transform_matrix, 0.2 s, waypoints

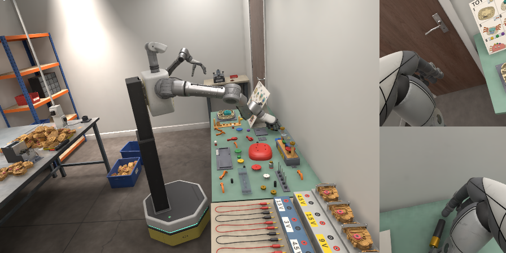R 801 -273 23, 35 20 -91, 50 -87 0, 38, tips 12 13 134, 16 87 135, 7 47 80, -11 43 71. L 499 454 378, 0 0 -100, -100 0 0, 104, tips 9 10 133, 25 -112 135, 7 -113 135, -11 -113 131. Base. Camera -144 -1706 807, 20 90 -38, 95 -27 -15
right matrix: 0.793 0.500 0.349 0.801 0.457 -0.866 0.203 -0.273 0.404 -0.001 -0.915 0.023; gripper: 0.038; thumb: 0.012 0.013 0.134; index: 0.016 0.087 0.135; middle: 0.007 0.047 0.080; ring: -0.011 0.043 0.071
left matrix: 0.000 -1.000 -0.002 0.499 -1.000 0.000 -0.002 0.454 0.002 0.002 -1.000 0.378; gripper: 0.104; thumb: 0.009 0.010 0.133; index: 0.025 -0.112 0.135; middle: 0.007 -0.113 0.135; ring: -0.011 -0.113 0.131
base: 0.000 0.000 0.000

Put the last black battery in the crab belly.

right matrix: 0.793 0.499 0.351 0.800 0.456 -0.867 0.202 -0.274 0.405 -0.001 -0.914 0.020; gripper: 0.034; thumb: 0.012 0.016 0.134; index: 0.016 0.082 0.135
left matrix: 0.000 -1.000 -0.003 0.499 -1.000 0.000 -0.001 0.454 0.001 0.003 -1.000 0.377
